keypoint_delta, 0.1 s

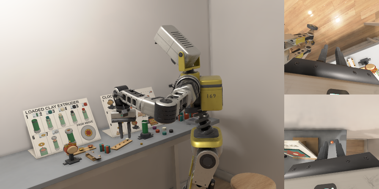R 204 585 2368, -36 89 30, 65 0 76, 23. L -114 452 1281, 0 100 0, -100 0 7, 25. Base. Camera 645, -2 20 98, 100 8 0

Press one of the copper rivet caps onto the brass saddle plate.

R498523499501500502501500502 L500500500 B500500500
